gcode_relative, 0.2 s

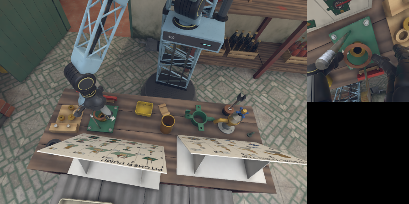R 691 -298 79, 0 -1 -100, -25 -97 1, 70, tips 0 -48 176, 30 94 177, 0 45 178, -30 94 177. Base. Camera 964 27 780, -50 -10 -86, -27 96 5

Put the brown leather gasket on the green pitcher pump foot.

G91 G1 X0.2 Y-0.3 Z-18.0 A0.0 B0.0 C0.0 S54.9
